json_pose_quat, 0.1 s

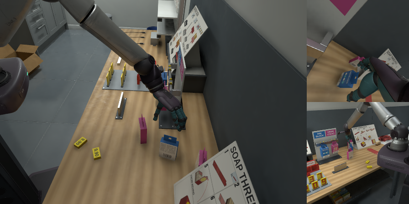R 640 -235 163, -14 -19 -97, 73 -68 3, 90, tips 15 -6 124, 21 99 125, 4 99 126, -12 100 122, -28 98 106. Camera 382 -717 702, 29 72 -63, 94 -34 4
{"arm": {"position": [0.640, -0.235, 0.163], "rotation": [0.061, 0.911, 0.394, -0.104], "gripper": 0.090, "thumb": [0.015, -0.006, 0.124], "index": [0.021, 0.099, 0.125], "middle": [0.004, 0.099, 0.126], "ring": [-0.012, 0.100, 0.122], "little": [-0.028, 0.098, 0.106]}}

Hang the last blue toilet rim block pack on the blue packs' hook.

{"arm": {"position": [0.646, -0.261, 0.155], "rotation": [0.061, 0.893, 0.429, -0.122], "gripper": 0.089, "thumb": [0.015, -0.005, 0.124], "little": [-0.028, 0.100, 0.105]}}
